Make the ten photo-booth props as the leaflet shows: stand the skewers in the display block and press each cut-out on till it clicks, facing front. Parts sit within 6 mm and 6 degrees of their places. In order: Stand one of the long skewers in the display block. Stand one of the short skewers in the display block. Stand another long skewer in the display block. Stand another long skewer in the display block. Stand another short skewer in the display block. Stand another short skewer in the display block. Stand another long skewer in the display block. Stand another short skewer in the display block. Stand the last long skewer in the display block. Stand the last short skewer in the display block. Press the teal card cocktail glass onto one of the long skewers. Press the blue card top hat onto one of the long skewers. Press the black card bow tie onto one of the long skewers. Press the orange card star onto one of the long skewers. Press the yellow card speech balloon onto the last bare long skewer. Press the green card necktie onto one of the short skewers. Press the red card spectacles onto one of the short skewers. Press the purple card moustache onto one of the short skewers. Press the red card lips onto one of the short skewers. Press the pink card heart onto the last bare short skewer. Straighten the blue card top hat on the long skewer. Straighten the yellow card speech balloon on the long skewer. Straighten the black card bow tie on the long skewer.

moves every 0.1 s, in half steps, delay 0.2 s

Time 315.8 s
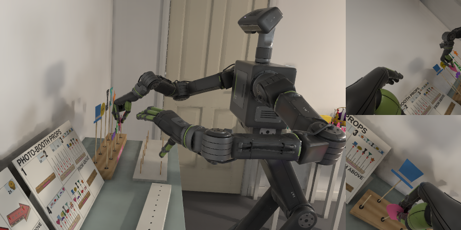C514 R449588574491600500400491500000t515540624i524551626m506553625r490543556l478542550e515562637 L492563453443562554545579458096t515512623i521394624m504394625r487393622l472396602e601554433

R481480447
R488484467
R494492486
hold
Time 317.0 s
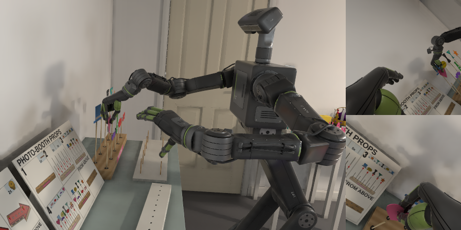C514 R441583553489599499401489503000t514540624i524551626m506553625r490543556l478542550e510556618 L492563453443562554545579458096t515512623i521394624m504394625r487393622l472396602e601554433

R504524502
R502512501
hold
hold
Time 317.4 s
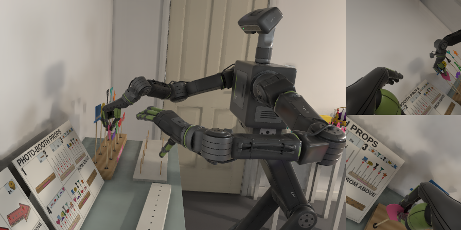C514 R441592553489599499401490508000t514540624i524551626m507553625r490543556l478542550e512560617 L492563454443562554545579458096t515512623i521394624m504394625r487393622l472396602e601554433

hold
R503498504499502502500
R503500504500504504500
R504504502502504505500
R504504502502504505500
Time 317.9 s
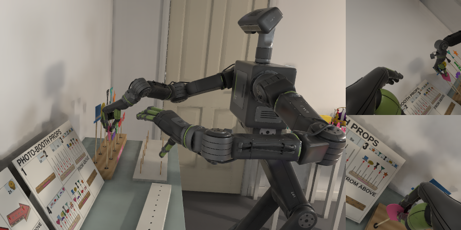C514 R441592553489599499401489508000t514540624i524551626m507553625r490543556l478542550e512561617 L492563454443562554545579458096t515512623i521394624m504394625r487393622l472396602e601554433

R504508502500504504500
R504514502
R504518502
R501518503
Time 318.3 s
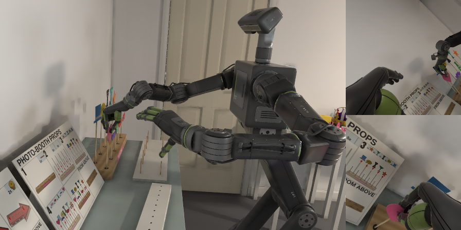C514 R441594553485599500402485511000t514540624i524551626m507553625r490543556l478542550e512562617 L492563453443562554545579458096t515512623i521394624m504394625r487393622l472396602e601554433

R501512503
hold
hold
hold
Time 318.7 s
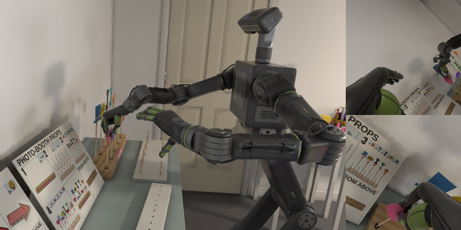C514 R441598553485599500402485512000t514540624i524551626m507553625r490543556l478542550e513564617 L492563454443562554545579458096t515512623i521394624m504394625r487393622l472396602e601554433

hold
hold
R503496504
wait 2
R502496501
Re497492496
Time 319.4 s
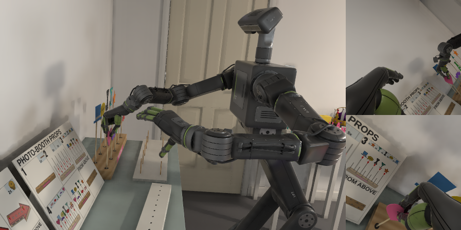C514 R441598553485599500402485512000t514540624i524551626m507553625r490543556l478542550e513564617 L492563454443562554545579458096t515512623i521394624m504394625r487393622l472396602e601554433

hold
hold
R503500504
R503504504
